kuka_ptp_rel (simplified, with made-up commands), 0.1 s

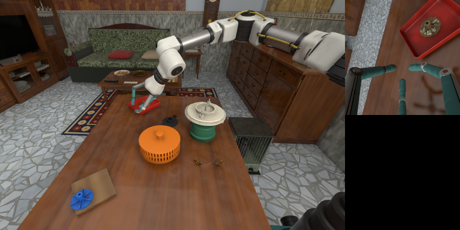R joints 118 56 -122 88 -112 52 60, 754 -393 79, 60 -19 -77, -73 24 -63, 32, tips 0 -22 199, 19 11 199, -19 11 199. Torso joints 259. Base. Camera 549 249 470, 4 -83 -56, -100 -5 0

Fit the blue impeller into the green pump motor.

PTP_REL {A1 -0.43, A2 -1.45, A3 0.43, A4 0.37, A5 -0.15, A6 -0.69, A7 -0.20}
GRIP(32.3)
